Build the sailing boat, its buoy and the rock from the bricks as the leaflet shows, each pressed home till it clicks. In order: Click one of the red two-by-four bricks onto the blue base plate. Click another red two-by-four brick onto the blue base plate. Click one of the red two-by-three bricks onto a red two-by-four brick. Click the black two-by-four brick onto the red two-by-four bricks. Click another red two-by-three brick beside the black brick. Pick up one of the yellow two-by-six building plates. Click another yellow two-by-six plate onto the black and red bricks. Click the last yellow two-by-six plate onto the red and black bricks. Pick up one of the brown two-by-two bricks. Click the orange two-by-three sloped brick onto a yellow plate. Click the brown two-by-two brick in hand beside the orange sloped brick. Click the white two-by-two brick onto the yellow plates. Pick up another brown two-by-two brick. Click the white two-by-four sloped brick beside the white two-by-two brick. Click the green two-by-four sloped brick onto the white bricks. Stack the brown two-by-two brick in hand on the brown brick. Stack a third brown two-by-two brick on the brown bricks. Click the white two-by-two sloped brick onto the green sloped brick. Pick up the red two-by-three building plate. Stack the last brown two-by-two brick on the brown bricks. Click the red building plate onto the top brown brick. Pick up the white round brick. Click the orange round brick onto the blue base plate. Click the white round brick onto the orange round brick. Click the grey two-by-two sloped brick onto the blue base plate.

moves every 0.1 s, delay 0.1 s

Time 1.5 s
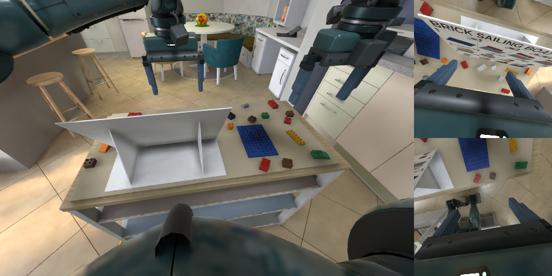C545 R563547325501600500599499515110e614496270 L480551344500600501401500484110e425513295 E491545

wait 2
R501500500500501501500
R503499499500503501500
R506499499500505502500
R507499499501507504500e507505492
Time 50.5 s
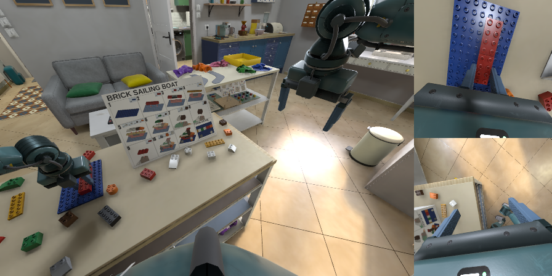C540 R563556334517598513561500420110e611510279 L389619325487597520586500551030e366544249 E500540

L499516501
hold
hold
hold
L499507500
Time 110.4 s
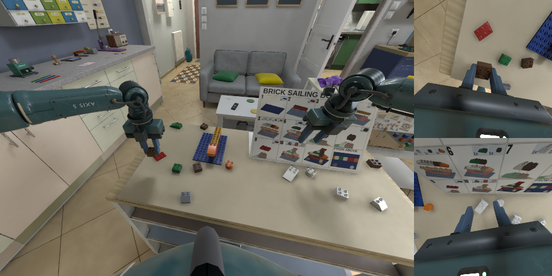C540 R588588347499598522600500503045e625531269 L450598345500600501600500496030e396534294 E500540

hold
B499497500
B497492500
B494487500
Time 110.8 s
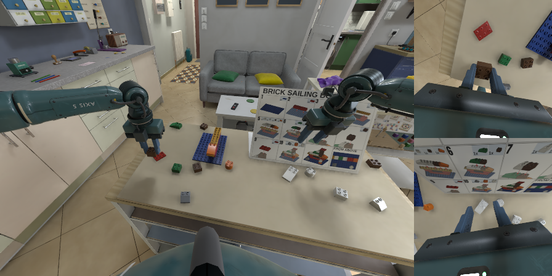C540 R587588347499598522600500503045e625531269 L450598345500600500600500496030e395534294 E500540

B491482500
B489477500
B488473500
B487470500
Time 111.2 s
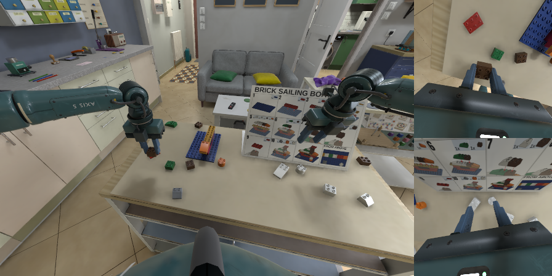C540 R587588347499598522600500503045e624531270 L450598345500600501600500496030e394534295 E500540

B485467501
B484465501
B484464500
B484464500
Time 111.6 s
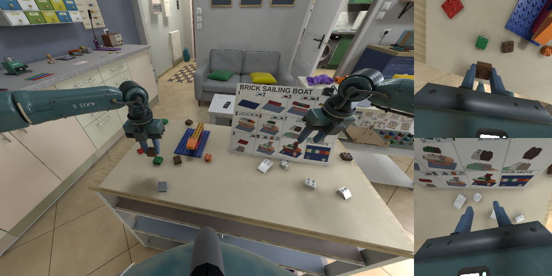C540 R587588347499598522600500503045e625531270 L450598345500600501600500496030e395534294 E500540

B484465501
B485467501
B486469500
B487472500
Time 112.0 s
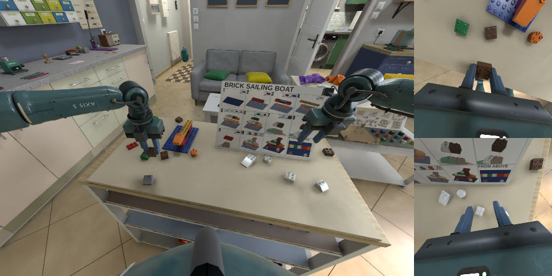C540 R587588347499598522600500503045e625531269 L450598345500600501600500496030e396534294 E500540

B489476500
B491480500
B494485500
B496491500
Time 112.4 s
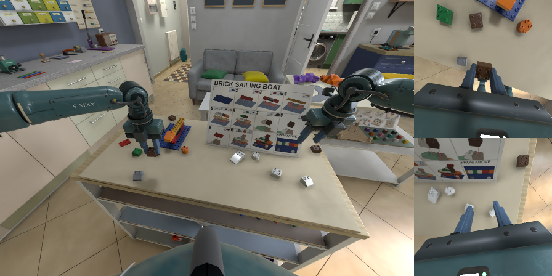C540 R587588347499598522600500503045e625531270 L450598345500600501600500496030e395534294 E500540

B498496500
hold
hold
hold
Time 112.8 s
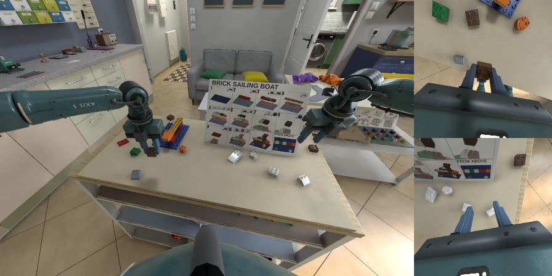C540 R587588347499598522600500503045e625531269 L450598345500600501600500496030e396534294 E500540

hold
B501498497
B506493486
B513484470
B518476457
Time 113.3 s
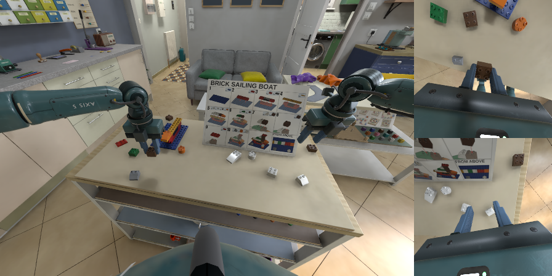C540 R588588347500598522600500503045e628531269 L450598345500600501600500496030e398534297 E500540

B520473451
B519475454
B515482465
B507491482
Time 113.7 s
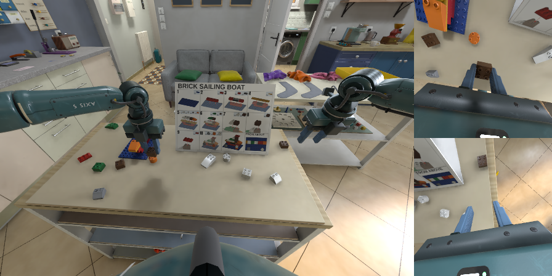C540 R587588347499598522600500503045e625531269 L450598345500600500600500496030e395534294 E500540

hold
hold
hold
hold
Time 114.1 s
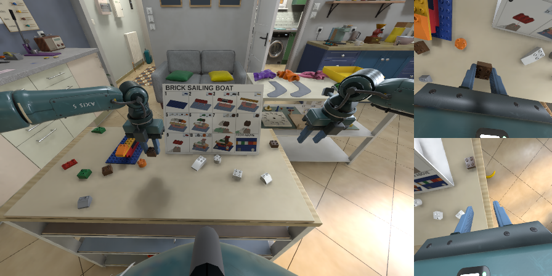C540 R587588347499598522600500503045e625531270 L450598345500600501600500496030e396534294 E500540

hold
hold
hold
L494500504
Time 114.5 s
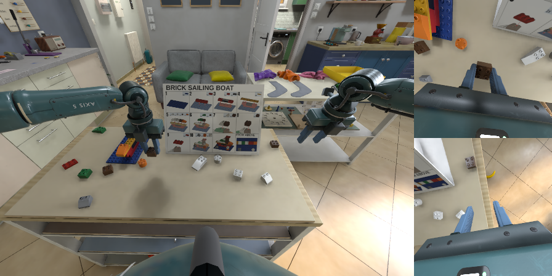C540 R587588347499598522600500503045e625531269 L450598345500600501600500496030e396534294 E500540

L487499510
L476499518
L468498524
L463498528
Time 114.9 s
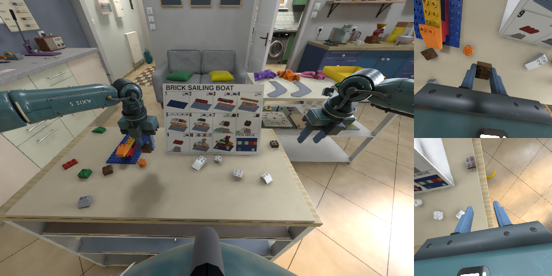C540 R587588347499598522600500503045e625531269 L442598351500600500600500496030e395535293 E500540

L462498529
L462498529
L462499529
L464503527
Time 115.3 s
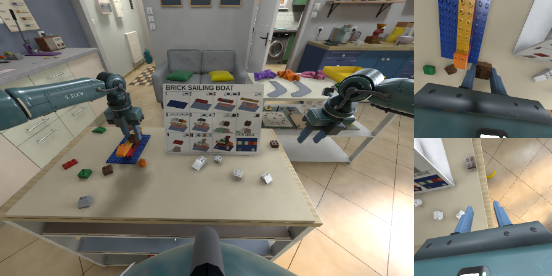C540 R587588347499598522600500503045e625531269 L423597364500600500600499496030e396537295 E500540

L467508523
L477514515
L488518507
L495515502
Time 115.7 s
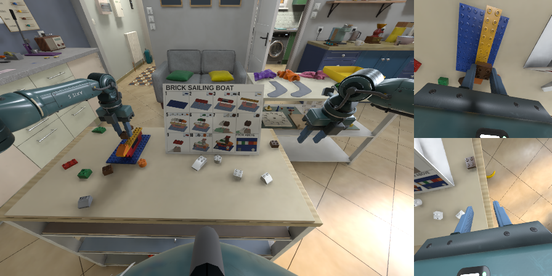C540 R587588347499598522600500503045e625531269 L413601371501600499600499496030e400539297 E500540

L499508501
hold
L501501500
hold
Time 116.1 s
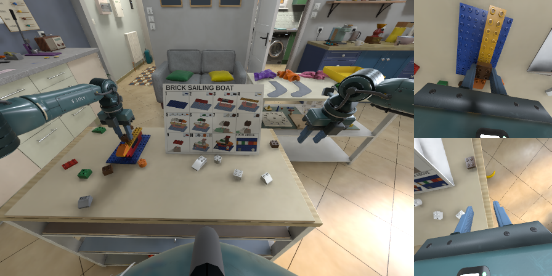C540 R587588347499598522600500503045e625531269 L412605371500600500600500496030e400542298 E500540

hold
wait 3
L499504494500501500500
L499508490
L499508492
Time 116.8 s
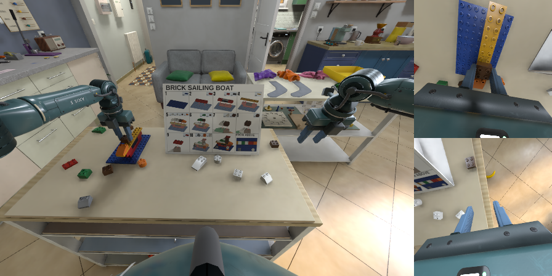C540 R587588347499598522600500503045e625531269 L412606370500600500600500495030e399542297 E500540

L500505496
L500505498
L501506499
L500504500
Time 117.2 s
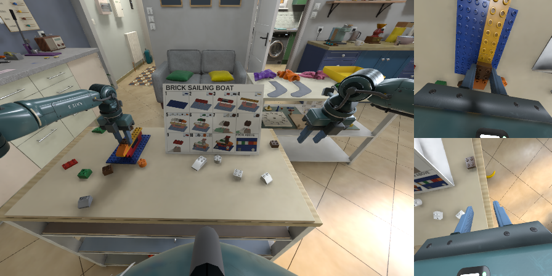C540 R587588347499598522600500503045e625531269 L412609368500600500600500495030e397543296 E500540

hold
hold
L500508500
L500512500
L500512500
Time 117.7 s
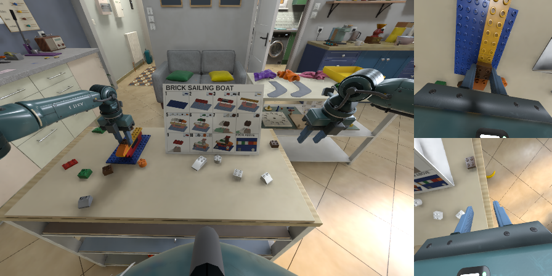C540 R587588347499598522600500503045e625531270 L412609368500600500600500495030e397543296 E500540

hold
hold
L500505500
L500501500500500500510
L500500500
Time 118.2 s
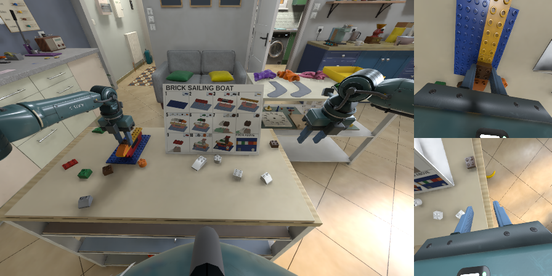C540 R587588347499598522600500503045e625531270 L412609368500600500600500495030e397543296 E500540

L500499500
hold
R500501501 L500498500
R499504506 L500491500
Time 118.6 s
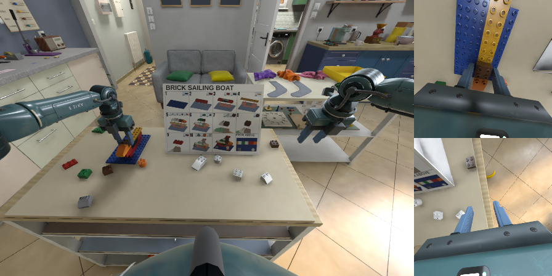C540 R587588347499598522600500503045e625531269 L412609368500600500600500495040e397543295 E500540

R499509513 L502483500
R498516523 L512479497500501500500
R496523532 L524481494500502500505e500486499
R496526538 L538490490499503500500
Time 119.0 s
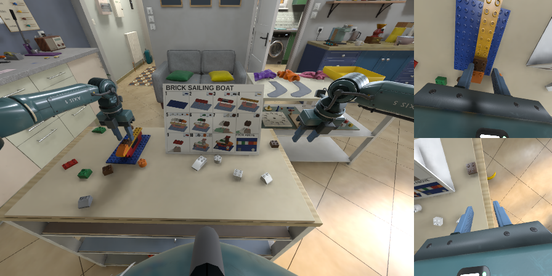C540 R586595356499598522600500503045e620533278 L417601367500600500600500494041e396539295 E500540

R496527540 L549498487499504500500
R496527539 L553503485500504500500
R496527538501501500500 L554504485500504500500
R497526530 L553505486499504500500
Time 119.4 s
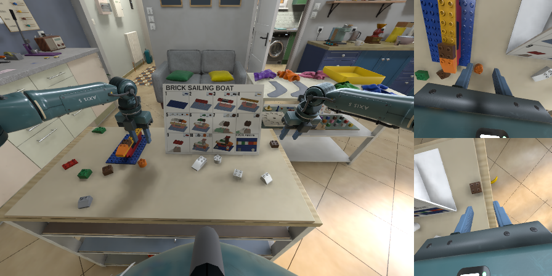C540 R584607373499598521600500503045e608538292 L440601361499600500599501488045e401537298 E500540

R498524521 L553505486500503500500
R499516511 L553505486500503500500
R499508503 L553505486500503499500
R500503500 L553505485500503499500
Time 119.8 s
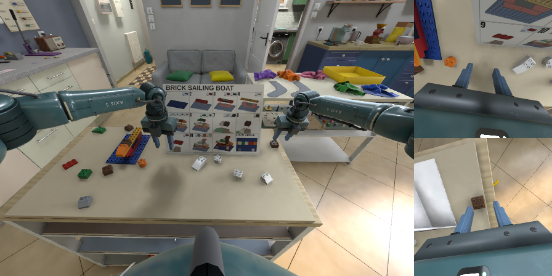C540 R584614379499598522600500502045e603543296 L461603356499600500599501483045e408538302 E500540

L553505485500504500500e531499512
L553505486500505500500e535500512
L553505487500505500500e536503510
L553505486500505499500e539503509
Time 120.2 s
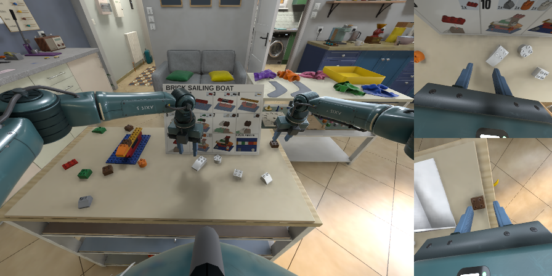C540 R584615379499598522600500502045e603543296 L487606349499600500597501476045e425539308 E500540

L553504486500505499500
L553504487500505500500
L553505487500505500500
L553506486500505499500
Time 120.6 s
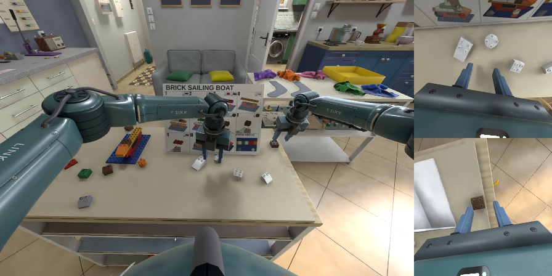C540 R584614379499598522600500502045e603543296 L508607344499600500595501470045e439540310 E500540

L550507487500504499500
L539509490501502500500
L528512493501501500500
L514511496
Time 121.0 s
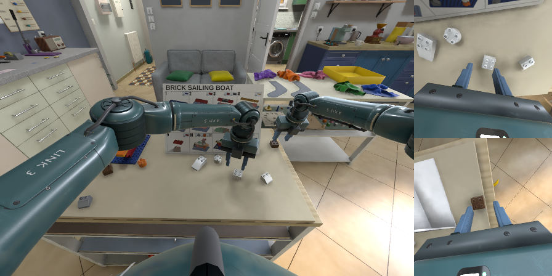C540 R584614379499598522600500502045e603543296 L527611339499600500594501465045e458543309 E500540

L504507499
hold
hold
hold
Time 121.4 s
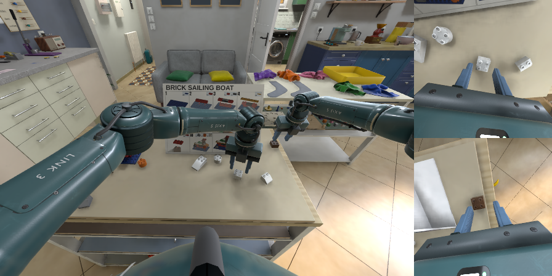C540 R584614379499598522600500502045e603543296 L529614338500600500594500465045e462545308 E500540

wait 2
L499510500
L499519500500501500500
L500519500
L500513500
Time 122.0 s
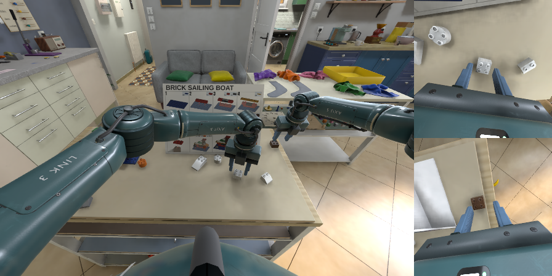C540 R584614379499598522600500502045e603543296 L529618338500600500594500465045e462547308 E500540

L500507500
hold
hold
L500500500500500500460
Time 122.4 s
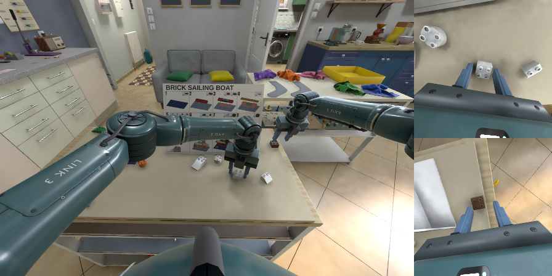C540 R584614379499598522600500502045e603543296 L529621338500600500593500464045e463550308 E500540

L500500500500500500460
L500500500500500500460
L500500500500500500466
hold
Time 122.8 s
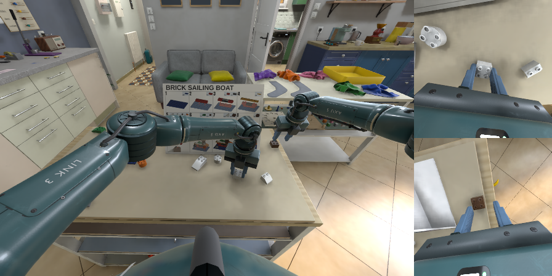C540 R584614379499598522600500502045e603543296 L529621338500600500593500464030e463550308 E500540

hold
L500499500
L500494500
L498487501
L487483504500499500500
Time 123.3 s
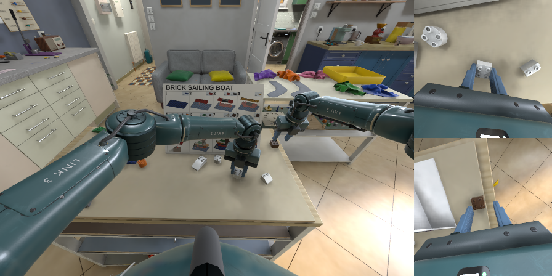C540 R584614379499598522600500502045e603543296 L529620338500600500593500464030e463549308 E500540

L475482508
L463484513499497500500
L455486516499495500500
L452487517500495500500
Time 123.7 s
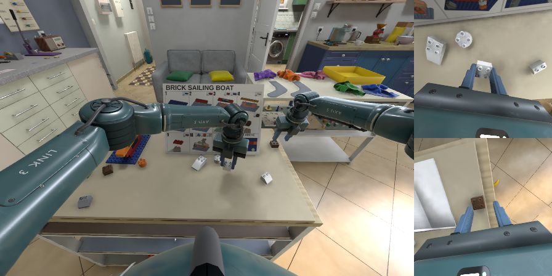C540 R584614379499598522600500502045e603543296 L517612342500600500595500468030e453544310 E500540

L451487517500495500500
L451487517499494500500
L452487517499494500500
L452487517500495501500
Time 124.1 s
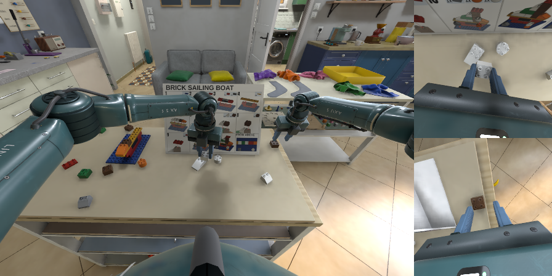C540 R584614379499598522600500502045e603543296 L492606351501600500597499477030e431539309 E500540

L452488517500496501500
L451487518500496500500
L452488518500496500500
L452488517500497500500
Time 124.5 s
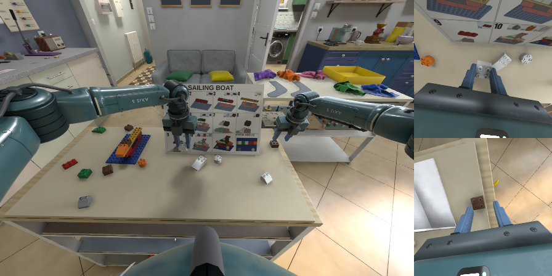C540 R584614379499598522600500502045e603543296 L474601357500600500598500482030e420538307 E500540

L452489517500497500500
L451490518
L451492518500498501500
L451495518
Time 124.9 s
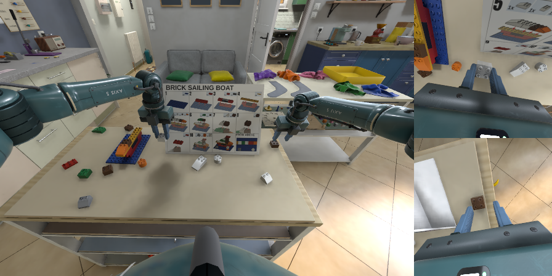C540 R584614379499598522600500502045e603543296 L452596365501600500599499486030e411536303 E500540

L451499519501498500500
L450504518501497500500
L451508518500496501500
L453513517500495501500
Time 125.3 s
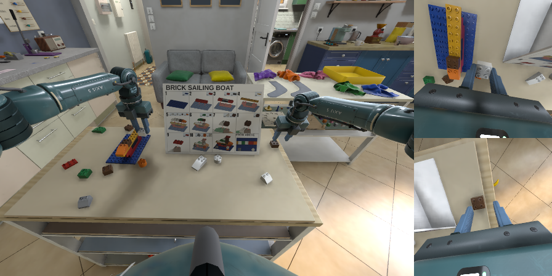C540 R584614379499598522600500502045e603543296 L427597373500600500600500491030e407538302 E500540

L457516515501496500500
L468517510501498500500
L481516504
L492512501
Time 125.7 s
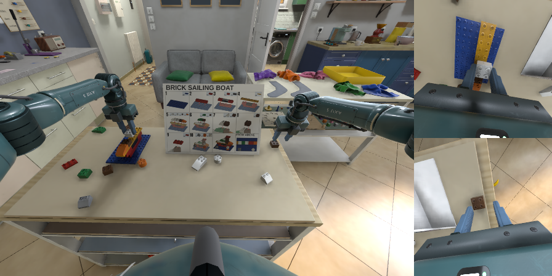C540 R584614379499598522600500502045e603543296 L413604377501600500600499495030e409543303 E500540

L498507500
L500503501
hold
hold
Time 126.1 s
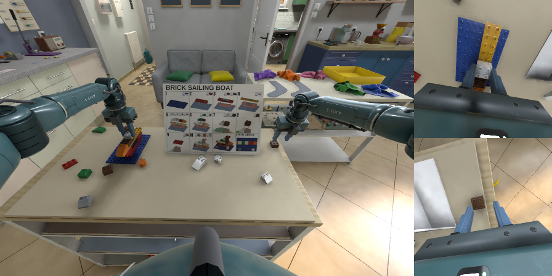C540 R584614379499598522600500502045e603543296 L412606377500600500600500495030e409544303 E500540

hold
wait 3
L501500497
L501501494
L499502494
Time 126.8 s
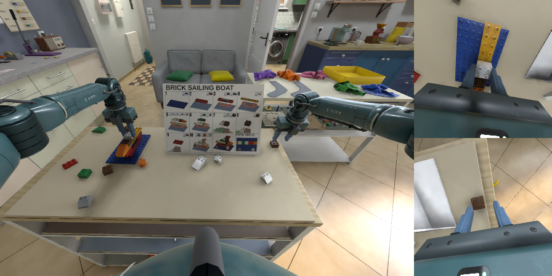C540 R584614379499598522600500502045e603543296 L413606377500600500600500494030e408544302 E500540

L499503497
L500505499
L501506500
hold
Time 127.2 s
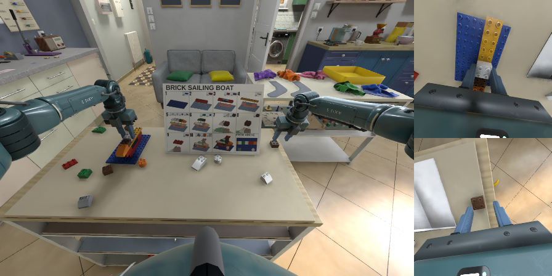C540 R584614379499598522600500502045e603543296 L413608376500600500600500495030e406544301 E500540

L500503500
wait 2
L500508500
L500512500
L500512500
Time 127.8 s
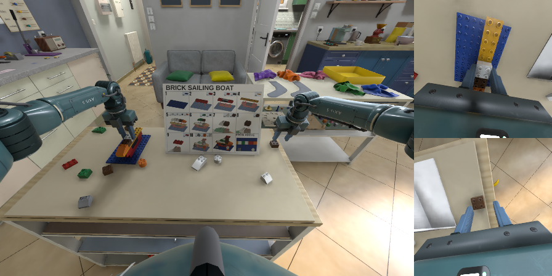C540 R584614379499598522600500502045e603543296 L413608376500600500600500495030e406545302 E500540

hold
hold
R493501504499500500500
R487502506499501500500
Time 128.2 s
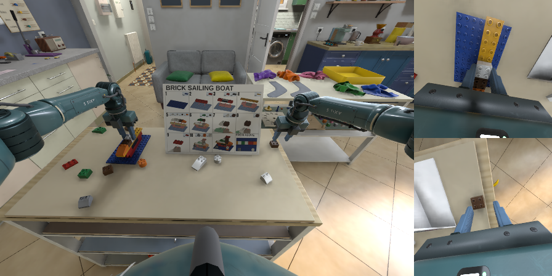C540 R584614379499597522600500502045e603543296 L413609376500600500600500495030e406545302 E500540

R490510504
R497519501 L500510500
R500521501 L500505500
R500516502 L500501500
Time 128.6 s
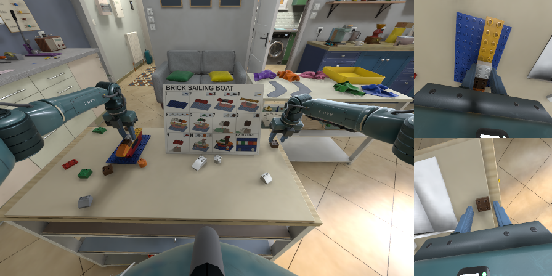C540 R580618380499598522600500501045e600545299 L413609376500600500600500495030e406545302 E500540

R500509501 L500500500
hold
hold
R500500500500500500460 L500499500500500500510
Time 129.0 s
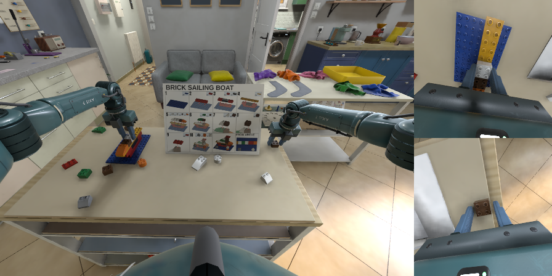C540 R580623380499598521600500502045e599547298 L413609376500600500600500495030e406545301 E500540

R500500500500500500460
R500500500500500500460
R499500500500500500466
hold
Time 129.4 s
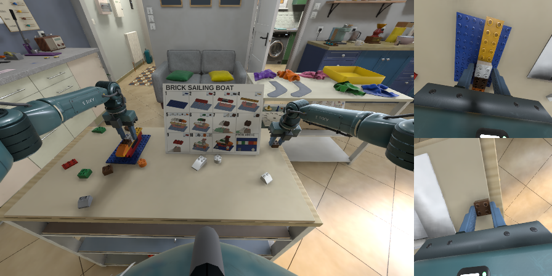C540 R580623380499598522600500502031e599547299 L413608376500600500600500495040e406545301 E500540

R500500500
R500499500 L500499500
R500492500 L500492500
R500483499e503487499 L502484499
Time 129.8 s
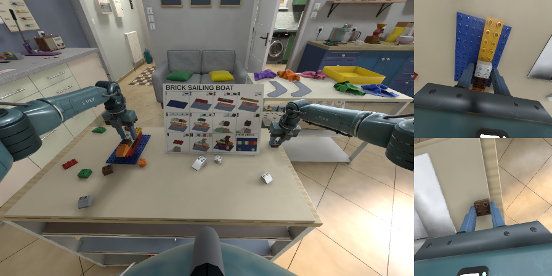C540 R580622380499598521600500502030e599547298 L413608376500600500600500495040e406545301 E500540

R498469499500502500500 L509480495500502500500
R495457499500504500500 L519482492500504500505e494485496
R490452497500506500500 L533490486499509500500
R486452495499507500500 L543498481499512500500
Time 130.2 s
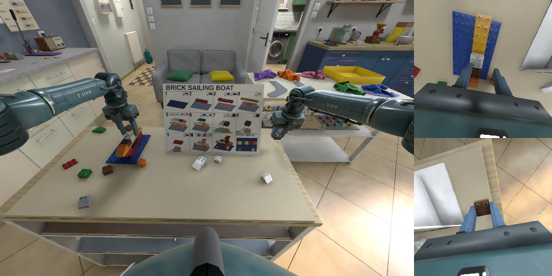C540 R579607380500598522600500497030e601540298 L419600373500600500599500490045e404540300 E500540

R480454494499506500500 L548504479500513500500
R474458493500505500500 L548507480500512500500
R468462492500503500500 L549508480500509500500
R465466491500502500500 L548507479499506499500
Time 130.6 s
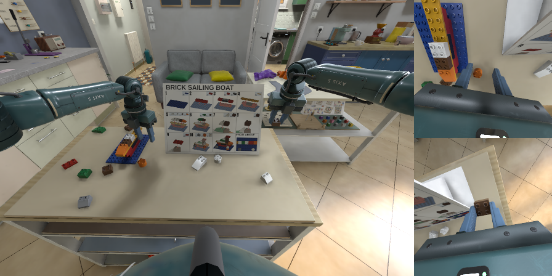C540 R569587377502598522599500488030e600530297 L440602365499600500596501472045e403538299 E500540

R461469490499503500500 L548507479499505499500
R460472489499504500500e483482505 L548507480500506500500
R461475490500506500500e481481505 L549508479500507500500
R464478490500507500500 L549508479500509499500
